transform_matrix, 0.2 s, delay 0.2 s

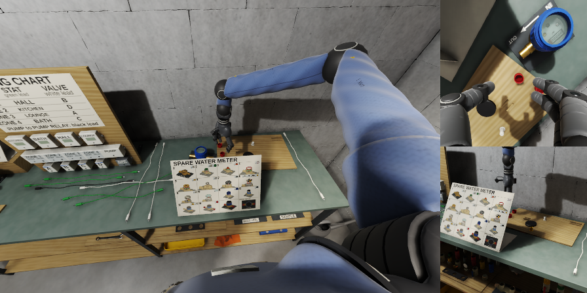R 781 -231 130, 0 0 -100, 93 36 1, 75, tips 0 -49 176, 15 48 178, -15 48 178. Base. Head -16 46. Camera 136 -29 825, 66 -19 -72, -28 -96 0
matrix: -0.356 0.935 0.005 0.781 0.935 0.356 0.003 -0.231 0.002 0.006 -1.000 0.130; gripper: 0.075; thumb: 0.000 -0.049 0.176; index: 0.015 0.048 0.178; middle: -0.015 0.048 0.178
base: 0.000 0.000 0.000
head: -0.279 0.802

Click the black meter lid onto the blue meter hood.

matrix: -0.405 0.914 0.002 0.757 0.914 0.405 0.000 -0.329 -0.001 0.002 -1.000 0.097; gripper: 0.076; thumb: 0.000 -0.050 0.176
base: 0.000 0.000 -0.001
head: -0.277 0.803
